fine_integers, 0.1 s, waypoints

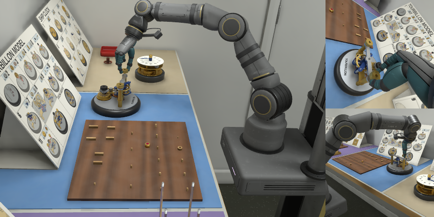R 533 -180 970, 0 1 -100, 73 69 1, 11, tips 13 22 104, 13 53 106, 5 38 52. Base. Camera 509 1034 1477, -9 -88 -47, -100 6 6
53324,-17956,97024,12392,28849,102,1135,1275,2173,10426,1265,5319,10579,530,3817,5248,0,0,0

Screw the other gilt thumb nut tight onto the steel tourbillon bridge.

53296,-17954,96557,12394,28846,104,0,1379,3533,10074,1471,3981,10102,525,3772,5322,9,-6,-4
